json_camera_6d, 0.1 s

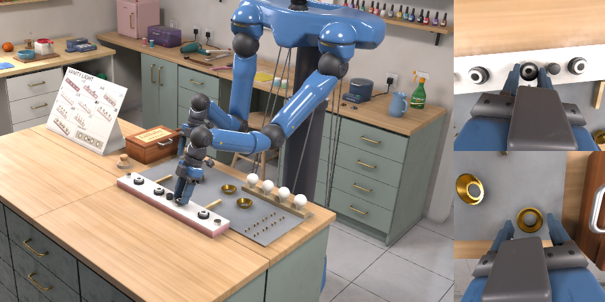R -157 18 2188, -23 96 15, -83 -27 49, 71. L -157 160 1852, -32 92 22, -55 -37 75, 39. Base. Camera 999, 4 -90 -43
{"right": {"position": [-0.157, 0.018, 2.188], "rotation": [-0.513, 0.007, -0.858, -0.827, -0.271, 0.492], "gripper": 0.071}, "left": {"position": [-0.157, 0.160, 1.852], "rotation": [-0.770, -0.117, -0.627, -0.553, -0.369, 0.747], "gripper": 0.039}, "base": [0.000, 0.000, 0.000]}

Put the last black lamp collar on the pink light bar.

{"right": {"position": [-0.157, 0.017, 2.188], "rotation": [-0.513, 0.007, -0.858, -0.827, -0.271, 0.492], "gripper": 0.071}, "left": {"position": [-0.157, 0.164, 1.854], "rotation": [-0.770, -0.117, -0.627, -0.553, -0.369, 0.747], "gripper": 0.031}, "base": [0.000, 0.000, 0.000]}
